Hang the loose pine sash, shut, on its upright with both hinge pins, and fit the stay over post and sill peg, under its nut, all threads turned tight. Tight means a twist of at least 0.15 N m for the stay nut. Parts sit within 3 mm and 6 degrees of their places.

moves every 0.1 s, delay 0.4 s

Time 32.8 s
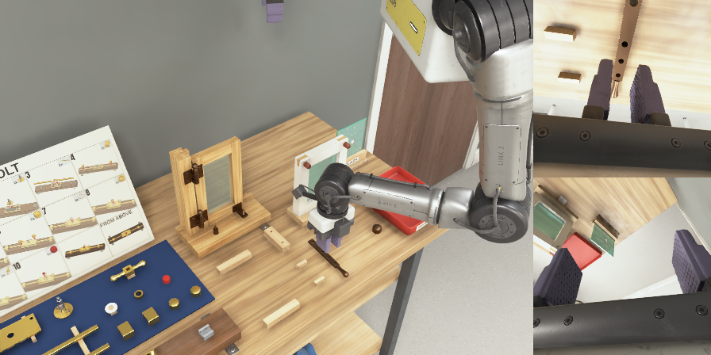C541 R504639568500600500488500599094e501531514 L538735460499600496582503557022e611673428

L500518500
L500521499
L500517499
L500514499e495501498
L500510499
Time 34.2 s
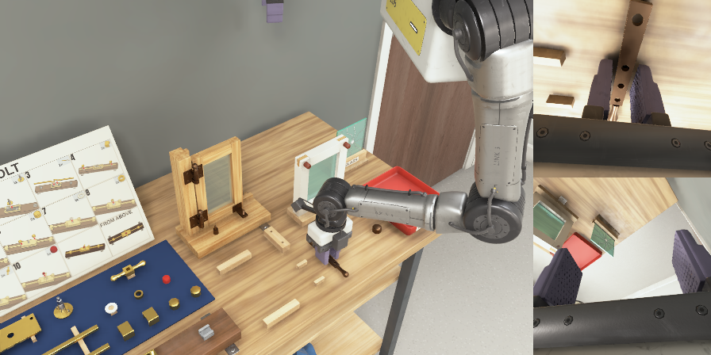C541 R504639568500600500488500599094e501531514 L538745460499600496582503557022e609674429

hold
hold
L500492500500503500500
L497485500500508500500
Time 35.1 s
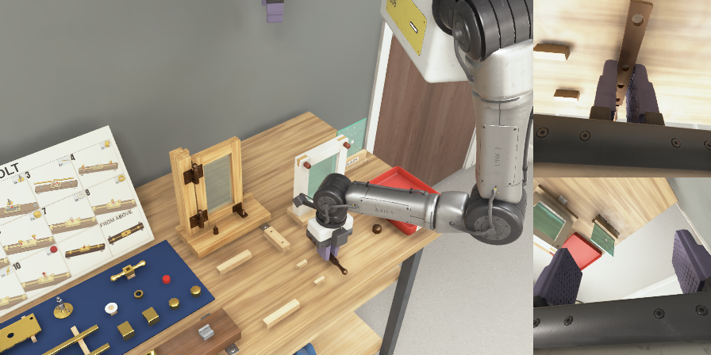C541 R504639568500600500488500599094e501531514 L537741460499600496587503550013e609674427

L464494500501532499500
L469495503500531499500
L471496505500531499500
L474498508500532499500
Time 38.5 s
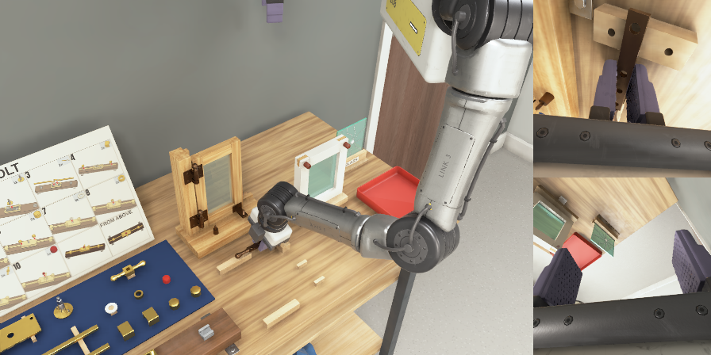C541 R504639568500600500488500599094e501531514 L499740467479595524558532425014e570672408

L457485525501500500500
L460490524
L469497518501500500500
L483502510
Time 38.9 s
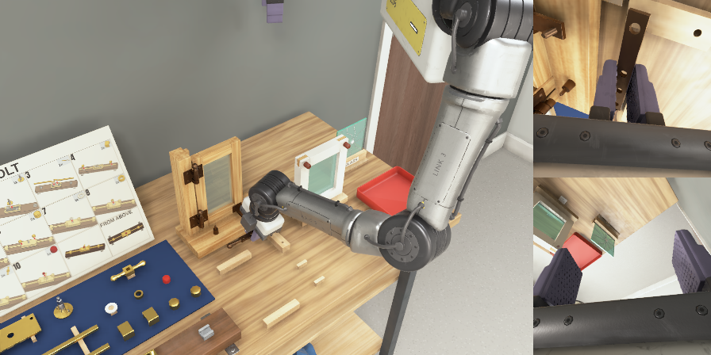C541 R504639568500600500488500599094e501531514 L492733470479594525558533425014e566671408

L493503504
L499504501
L500504500
hold
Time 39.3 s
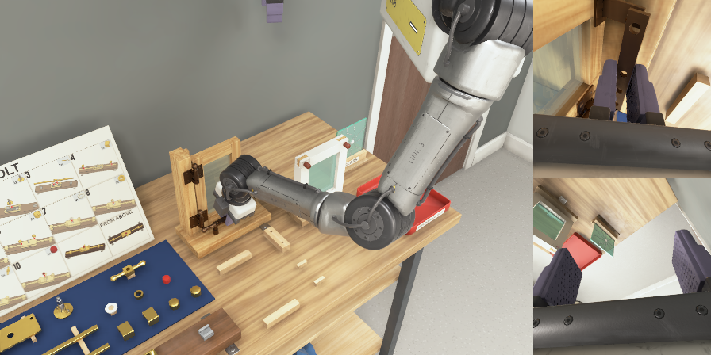C541 R504639568500600500488500599094e501531514 L477730479479594526558533426014e553670419

hold
L500500500
hold
hold
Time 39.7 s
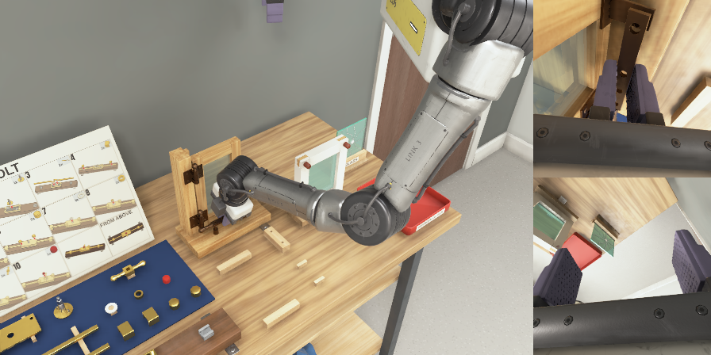C541 R504639568500600500487500599094e501531514 L477731479479594526558534426014e551669421

L500502500
L500503500500499500500
L500505500
L500506500
L500508500
L500508500
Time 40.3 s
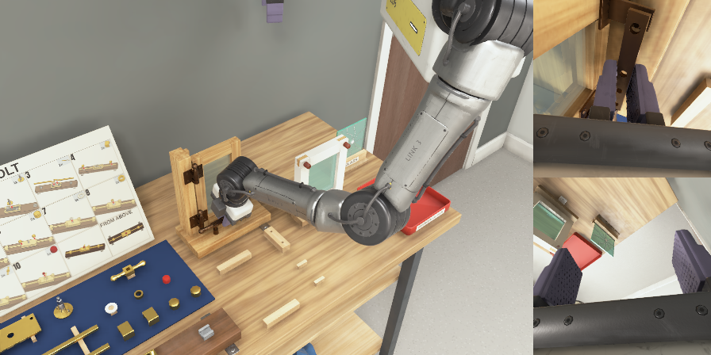C541 R504639568500600500488500599094e501531514 L477732479479594526558534426014e551669421

L500505500
L500502500
hold
hold
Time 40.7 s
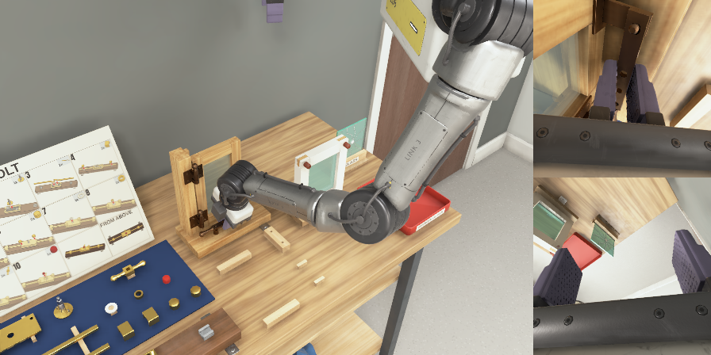C541 R504639568500600500488500599094e501531514 L477735479479594526558533426014e551669422

L500500500500500500510
L500500500500500500509
hold
hold
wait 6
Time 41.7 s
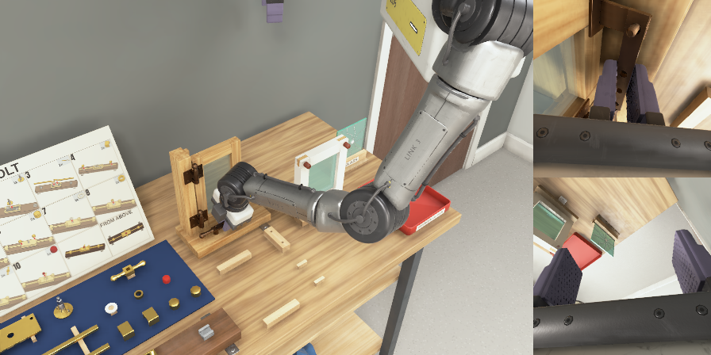C541 R504639568500600500488500599094e501531514 L477736479479594526558533426014e551669423

L504492498502499498500
L510485495504497496511
L525487491509494492500
L541494490513490487500e532507476
L556500490516488484500e543508474
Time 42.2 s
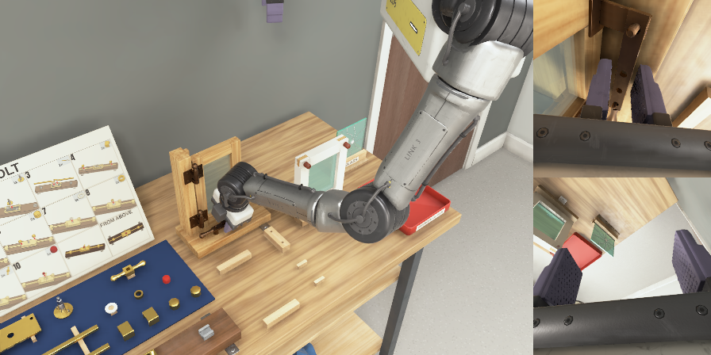C541 R504639568500600500488500599094e501531514 L477736479479594526559534426023e551669423

L562501491518488484500
L566503493518488484500
L568503496517488484500
L567503499516488485500
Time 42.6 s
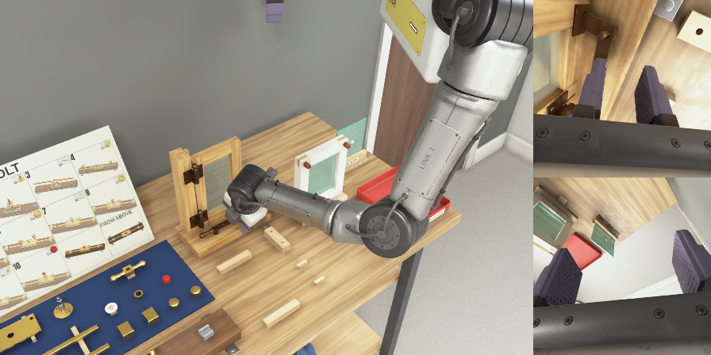C541 R504639568500600500488500599094e501531514 L489731476488592538570534438034e559671416

L567503502516489485500
L566503504516489485500
L565503507515489486500
L565503509515489486500
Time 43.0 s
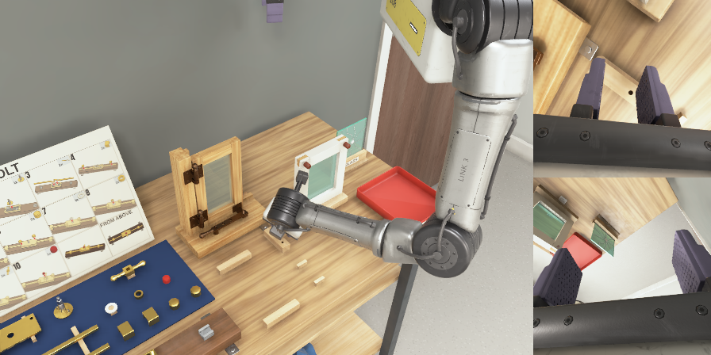C541 R504639568500600500488500599094e501531514 L515732474499581558586530459034e581673407

L564502511515490487500
L559501510514491488500
L553501508512492489500
L540501506509494491500
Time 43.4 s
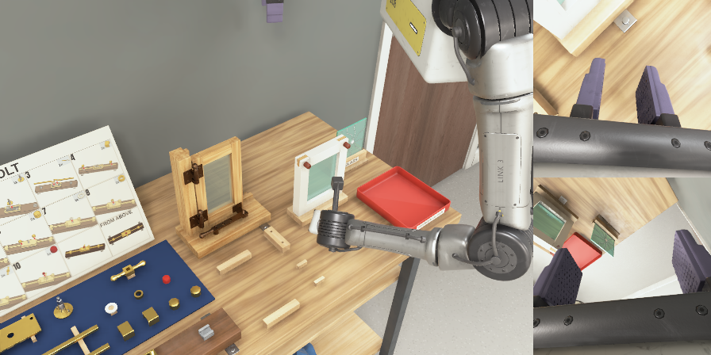C541 R504639568500600500488500599094e501531514 L542733476504566575596518479034e604671404

L527500503506496494500
L512500501
L504500500501499499500
hold
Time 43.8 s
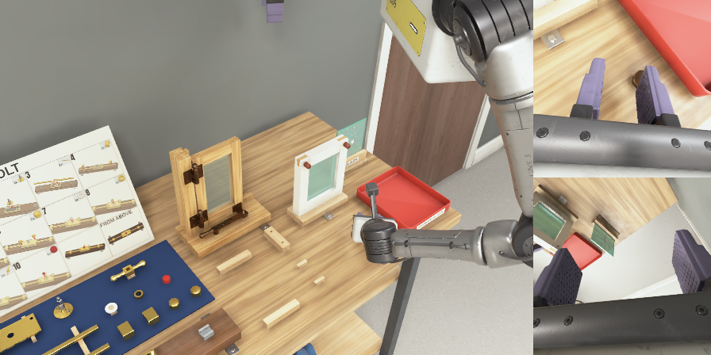C541 R504639568500600500488500599094e501531514 L566733480503550586600504494034e622665405

hold
L500507504500500500497
L500514507
L500515508
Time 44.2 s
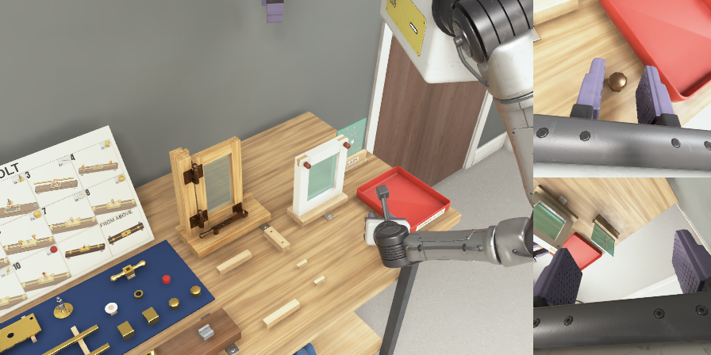C541 R504639568500600500488500599094e501531514 L571733480502547588600500497034e626663405

L501512506
L501510504
L500508504
hold
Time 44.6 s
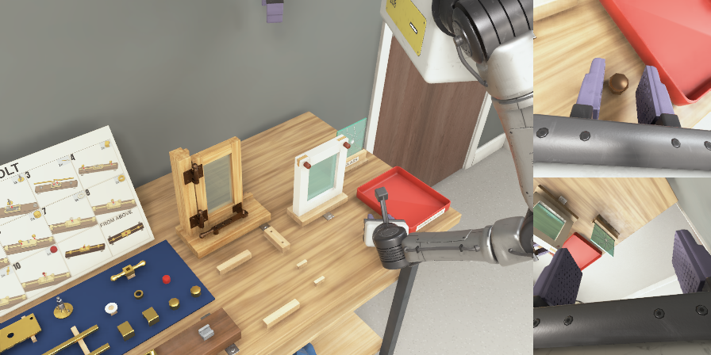C541 R504639568500600500488500599094e501531514 L571737482502547588600500497034e625664407

hold
hold
L500500499500500500469
L500500500
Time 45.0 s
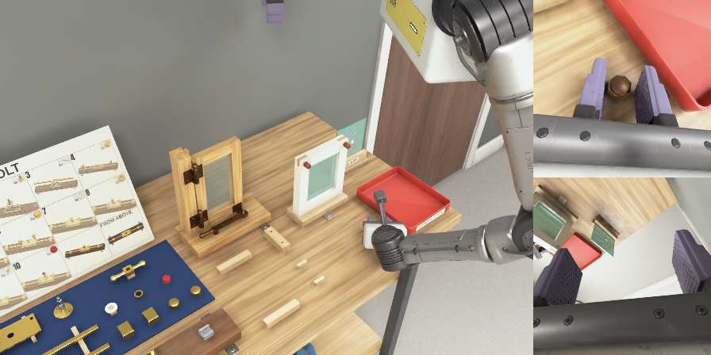C541 R504639568500600500488500599094e501531514 L571741484502547588600500497031e624666411

hold
hold
hold
hold
hold
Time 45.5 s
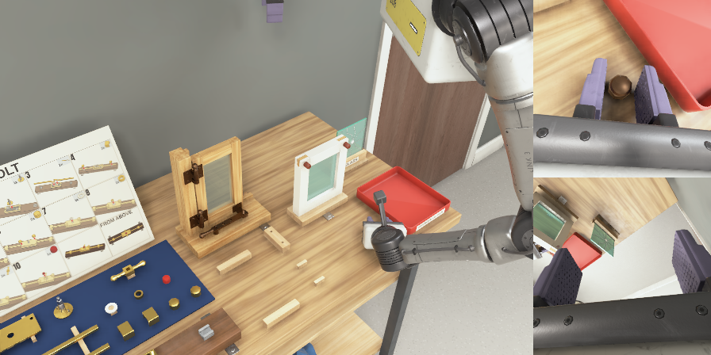C541 R504639568500600500488500599094e501531514 L571741484502547588600500497031e623666411

hold
Le495500493
Le488500483
Le482500476
Le479499476
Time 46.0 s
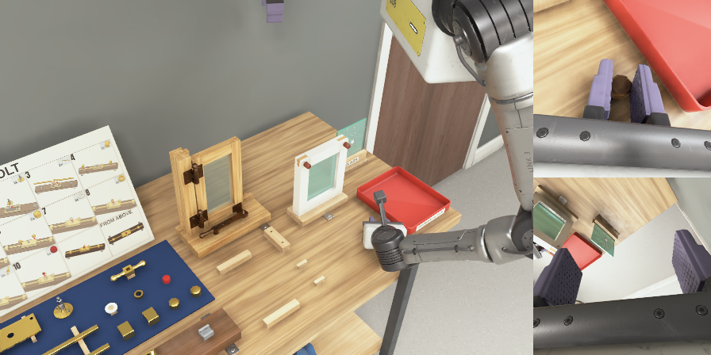C541 R504639568500600500488500599094e501531514 L571741484502547588600500497021e623666411

Le478499477
Le478499479
L498497499500499500500e483499482
L493491499500496500500e494497487
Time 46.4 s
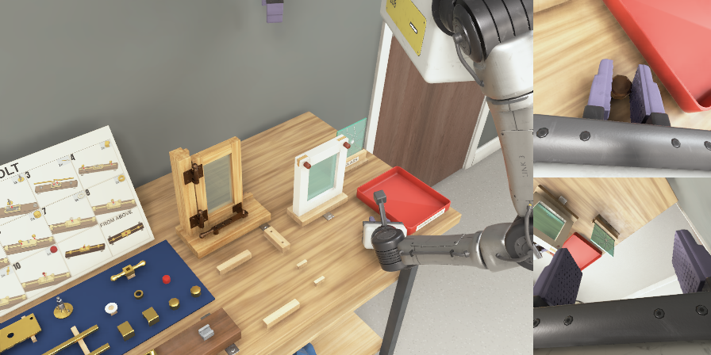C541 R504639568500600500488500599094e501531514 L571741484502547588600500497021e620666405

L483487500500491500500e501497493
L467488500500486500500e501499500
L450491498500481500500
L438492497500478500500
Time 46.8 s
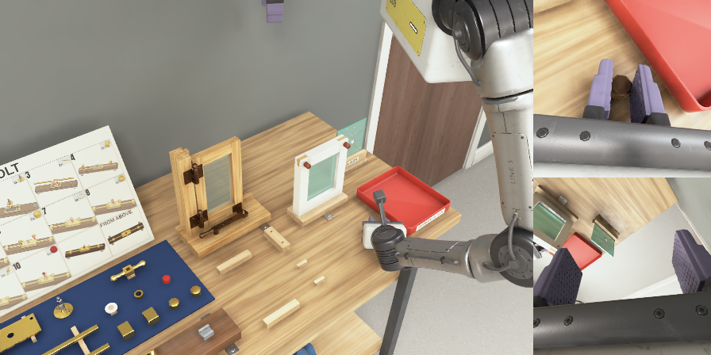C541 R504639568500600500488500599094e501531514 L571740484502547588600500498021e611666396

L434492497500477500500
L432492497500477501500
L433492497500477500500
L433491498500476500500
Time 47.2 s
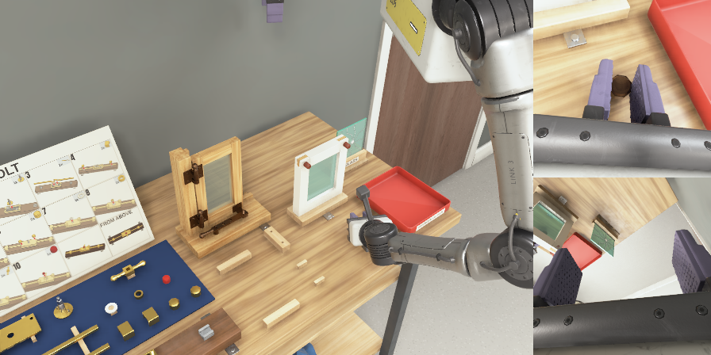C541 R504639568500600500488500599094e501531514 L555736483483547587598500520021e611666396

L434489501500475500500
L435488506500474501500
L437489510500474500500
L440490511499474500500
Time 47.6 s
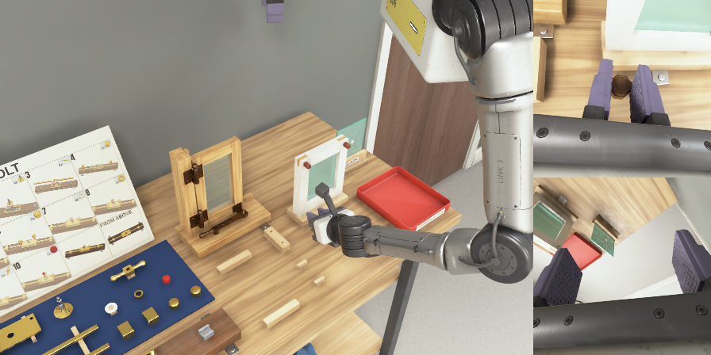C541 R504639568500600500488500599094e501531514 L531733482459547578588500547021e605669401

L448492511499478499500
L461494510499483499500
L474497507500489499500e486496540
L488501504500494500500e491498516
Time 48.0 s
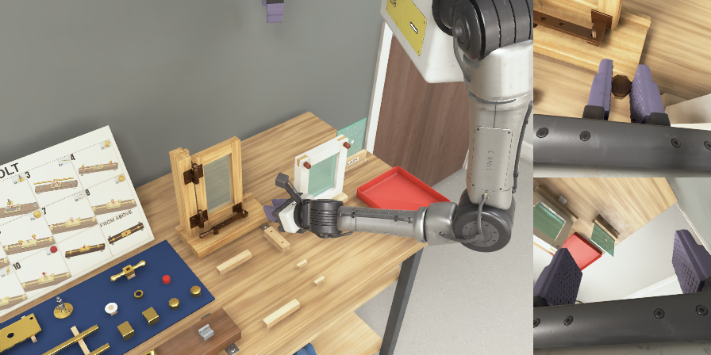C541 R504639568500600500488500599094e501531514 L501727484431546556563500577021e603675424

L496503500
L500504500
L500504500
hold
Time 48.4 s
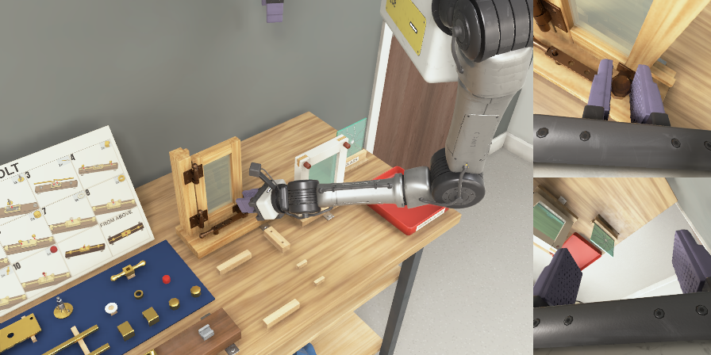C541 R504639568500600500488500599094e501531514 L486725487421547540545500589021e597674452

hold
hold
L500502500
L500504500
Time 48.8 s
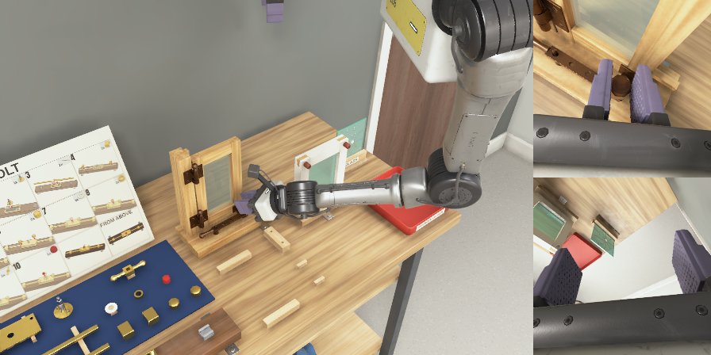C541 R504639568500600500488500599094e501531514 L485727487421547539544500590021e596674452

L500505500
L500505500
hold
hold
L499500501500512500500
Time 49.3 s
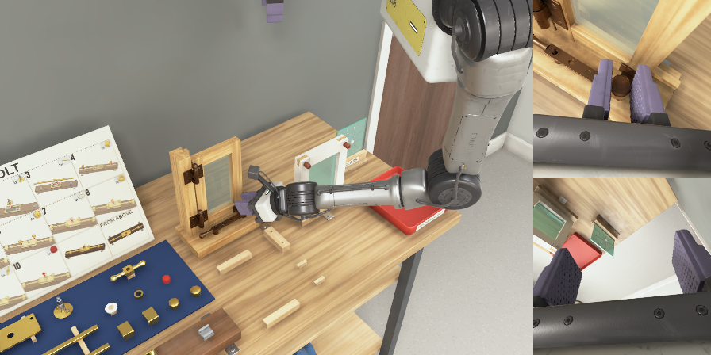C541 R504639568500600500488500599094e501531514 L485728487421547539544500590021e595675451

L500500503500525500500
L500500503500534500500
L501502502499535499500e445494427
L502502501499538499500e449490456
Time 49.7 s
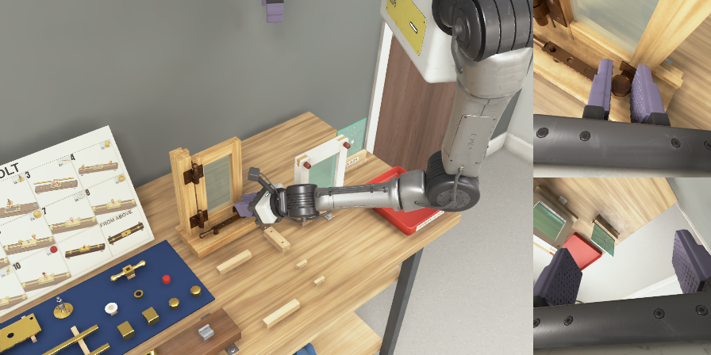C541 R504639568500600500488500599094e501531514 L485729487421546539544500590021e595675450

L502502501499540500500
L502501501500541500500
L502501501500541500500
L502501501500541500500
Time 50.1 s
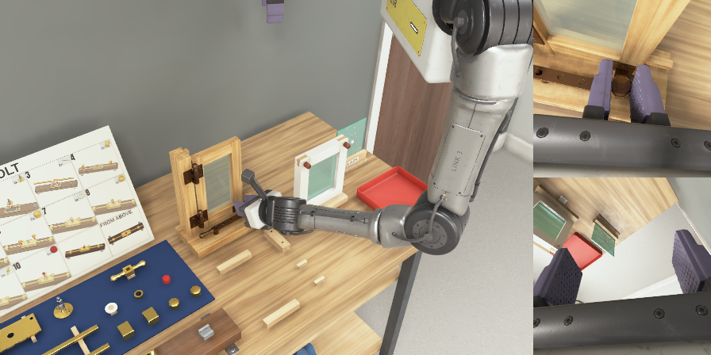C541 R504639568500600500488500599094e501531514 L486729488443547567576500565021e578676421

L502502501500541500500
L502501500500536500500
L501501500499528500510
L501501500499517500507
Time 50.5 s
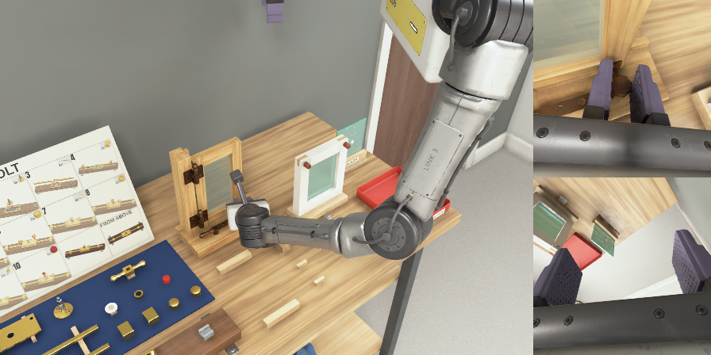C541 R504639568500600500488500599094e501531514 L487729488488547588599500514021e558671416

hold
L500501500500502500500
hold
L499500497501494500500
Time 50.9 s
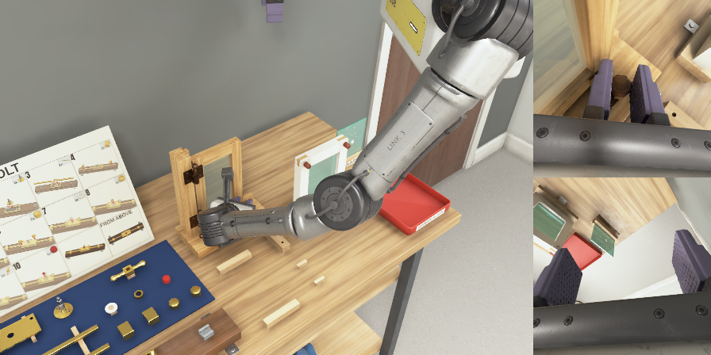C541 R504639568500600500488500599094e501531514 L487729488531547583594500465021e537663425

L498500493503485499500
L500501488507473498500
L500500489510463499500
L504500492512456500500e575527479
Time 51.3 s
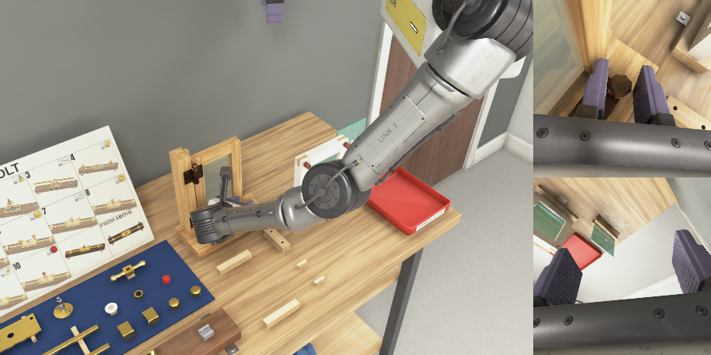C541 R504639568500600500487500599094e501531514 L487729488537547580591500459028e533661428

L508499496513452501472
L509499500512456503500
L510500504509462504500
L508500506506474503500
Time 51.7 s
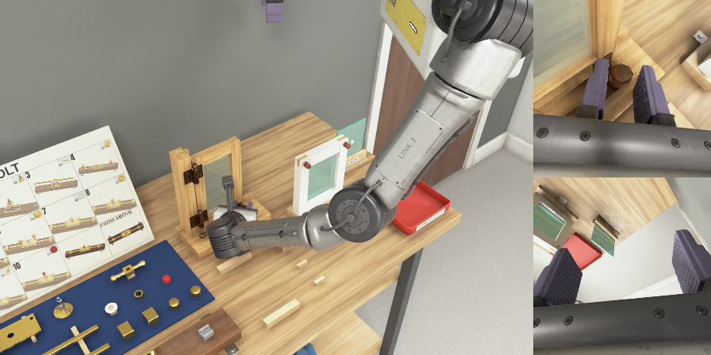C541 R504639568500600500488500599094e501531514 L486729485515541590599500484028e549668419

L506500507503485502500
L501499507501493501500
L496499509
L492500504
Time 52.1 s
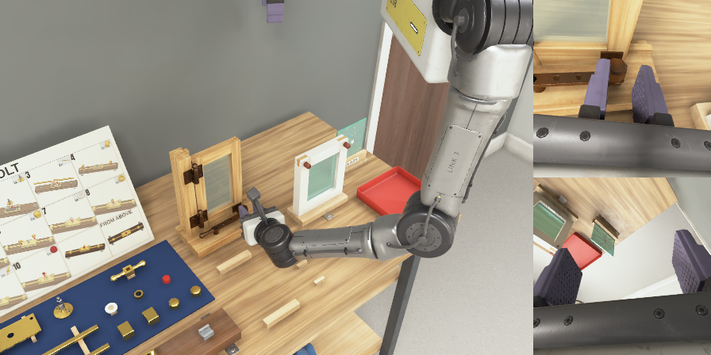C541 R504639568500600500488500599094e501531514 L490729484452524584587501549021e579676423

L487500497
L484500491
L481500489
L487499492
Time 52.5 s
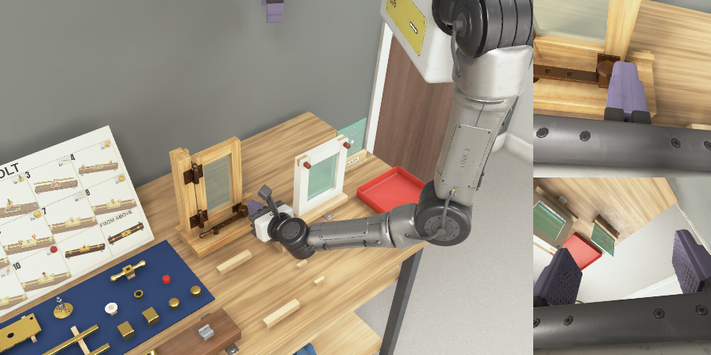C541 R504639568500600500488500599094e501531514 L491729487440521577579500561000e586677430

L499499495
L511500503
L520501510
L516501515
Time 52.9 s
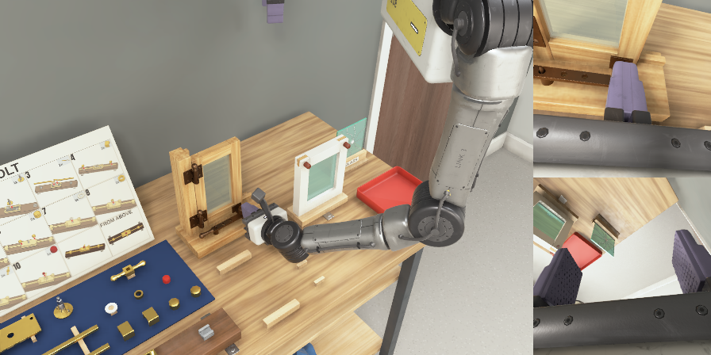C541 R504639568500600500487500599094e501531514 L487729484441521578579500561000e581677429

L503499513
L492499504
L487500496
L483500490
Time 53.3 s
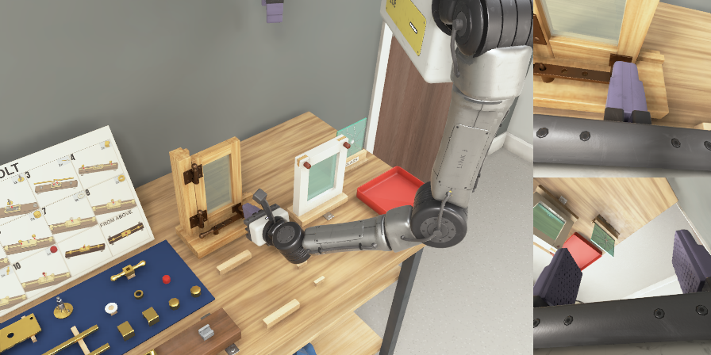C541 R504639568500600500488500599094e501531514 L490729484440521577579500561000e585677429

L479500488
L487499492
L499499495
L510500502
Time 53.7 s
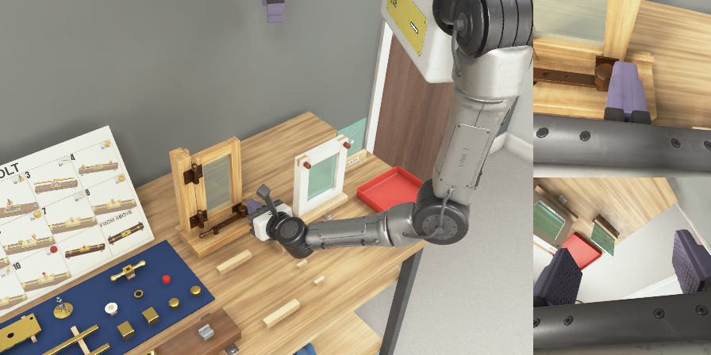C541 R505639568500600500488500599094e501531514 L491729487441521578580500560000e584677430

L519501510
L516501515
L504499513
L492499504
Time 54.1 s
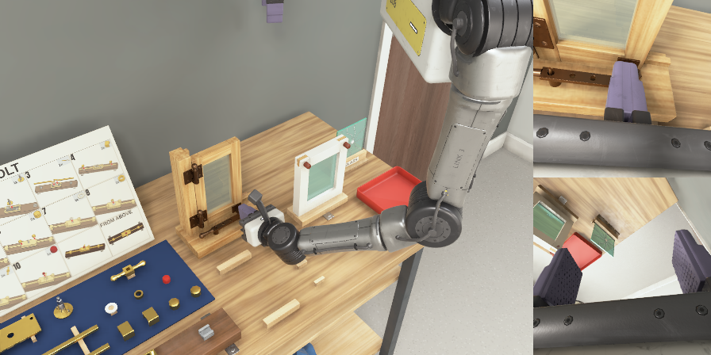C541 R504639568500600500488500599094e501531514 L486729483441521578579500561000e581677428

L487500496
L483500490e484499494
L479500488e483499494
L488500491e491500495
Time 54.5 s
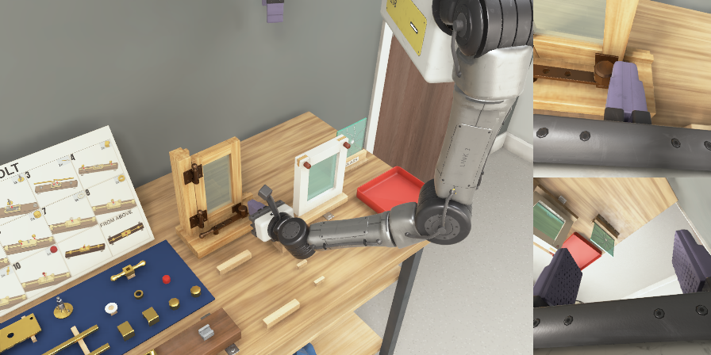C541 R504639568500600500488500599094e501531514 L491729487440521577579500561000e586677431

L499500495e501500497
L512500502e511500499
L519500510e517500503
L515501515
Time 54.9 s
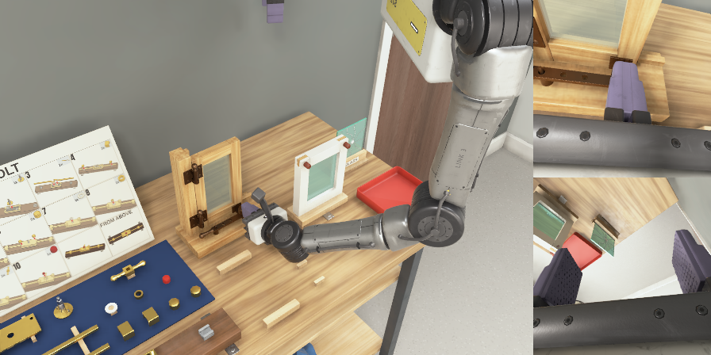C541 R504639568500600500487500599094e501531514 L487729484441521578579500561000e581677429

L503500513
L492500504
L487499496
L484499490
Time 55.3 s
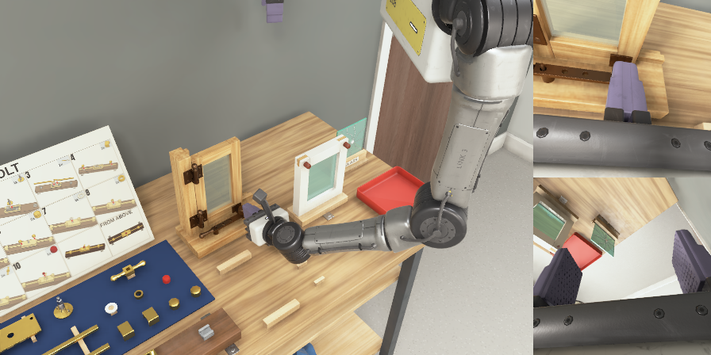C541 R504639568500600500488500599094e501531514 L490729484440521577579500561000e584677428

L480499487
L486499491
L500500495
L511500502
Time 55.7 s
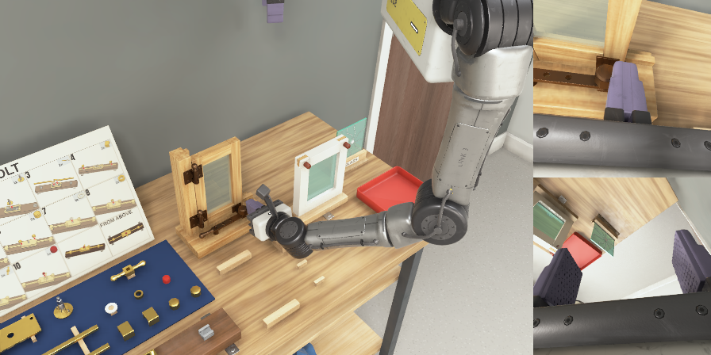C541 R505639568500600500488500599094e501531514 L490729487441521578580500560000e584677430

L519500510
L515500515
L504500513
L492500504
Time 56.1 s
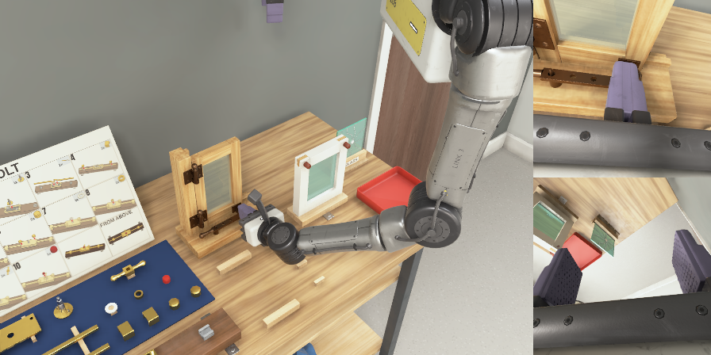C541 R504639568500600500488500599094e501531514 L486729483440521578579500561000e581677428

L487500496
L484500490
L479500486
L484499490
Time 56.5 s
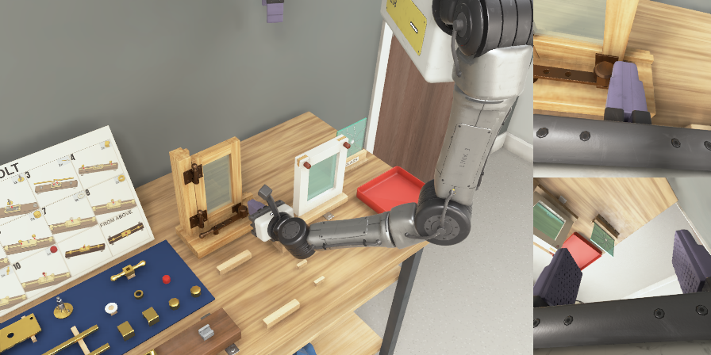C541 R504639568500600500488500599094e501531514 L491729487440521577579500561000e585677430

L500499495
L513500503
L520501509
L517500511
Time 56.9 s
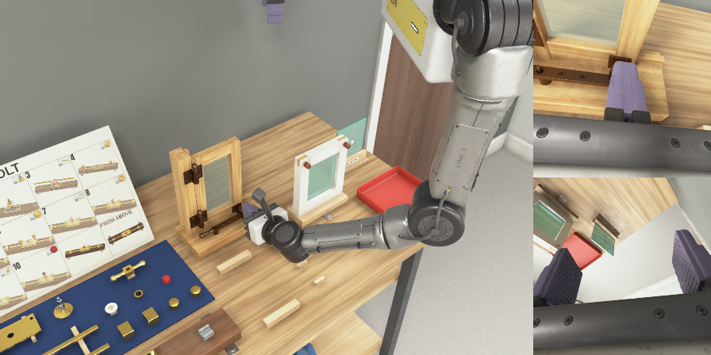C541 R504639568500600500487500599094e501531514 L487729484441521578579500561000e581677429

L508499506
L501500501
hold
hold
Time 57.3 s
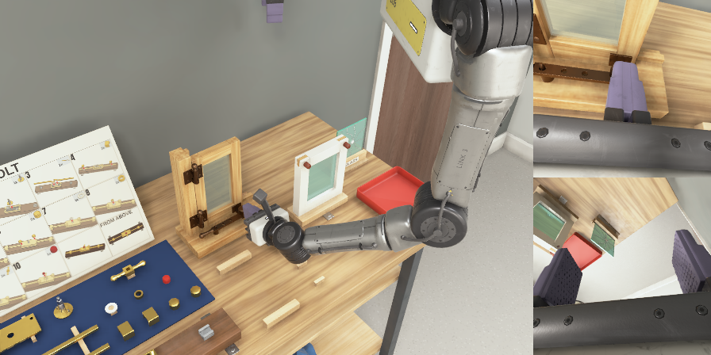C541 R504639568500600500488500599094e501531514 L490729484440521578579500561000e584677429

L498500502
L495500506
L491500504
L488500498
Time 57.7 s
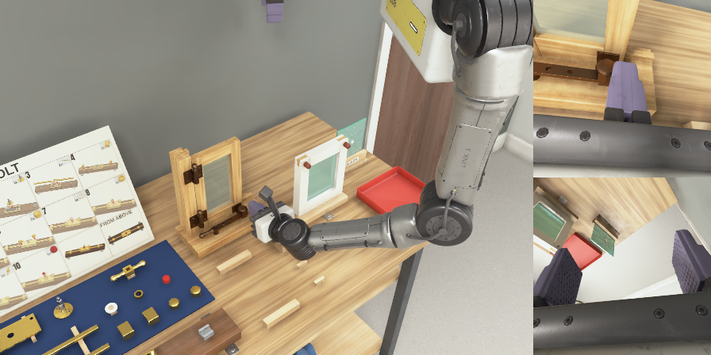C541 R504639568500600500488500599094e501531514 L492729486440521577579500561000e586677430

L484500490
L480499487
L485499491
L500499495
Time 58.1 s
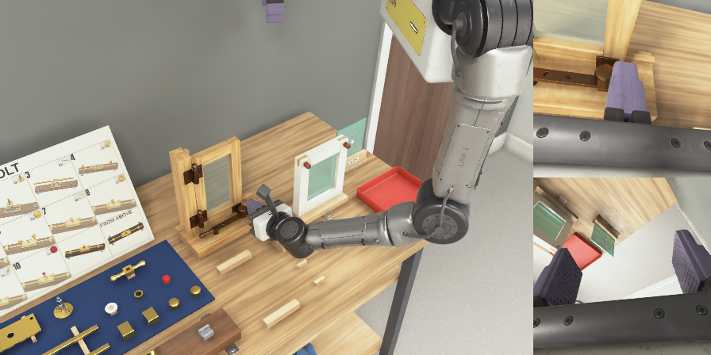C541 R504639568500600500488500599094e501531514 L491729487440521577579500561000e585677431

L512500502
L520501510
L516501515e512501504
L503499513
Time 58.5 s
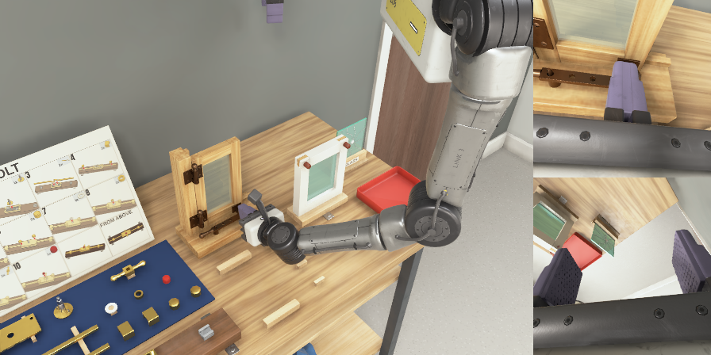C541 R504639568500600500488500599094e501531514 L486729483441521578579500561000e581677429

L492499503
L487500496
L484500490
L480500487
